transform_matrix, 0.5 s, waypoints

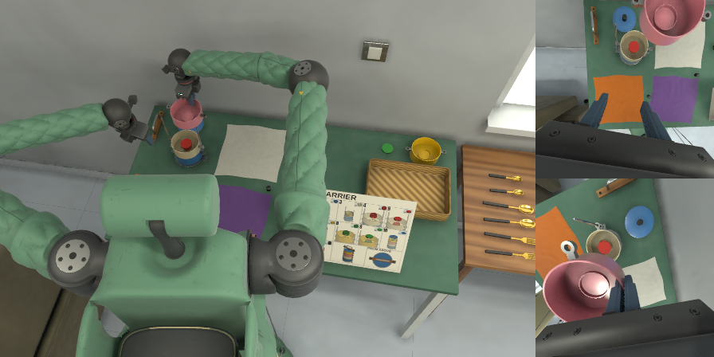R 855 133 286, 0 -1 -100, 96 -28 0, 3. L 642 272 348, 23 -9 -97, -38 -93 0, 56. Base. Camera -306 -233 1672, 51 5 -86, 2 -100 -5
right matrix: 0.279 0.960 -0.001 0.855 0.960 -0.279 -0.006 0.133 -0.006 0.001 -1.000 0.286; gripper: 0.003
left matrix: 0.898 -0.377 0.227 0.642 -0.366 -0.926 -0.091 0.272 0.245 -0.001 -0.970 0.348; gripper: 0.056
base: 0.000 0.000 0.000

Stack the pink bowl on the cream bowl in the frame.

right matrix: 0.298 0.954 0.003 0.859 0.954 -0.298 0.000 0.177 0.001 0.003 -1.000 0.235; gripper: 0.000
base: 0.000 0.000 -0.001
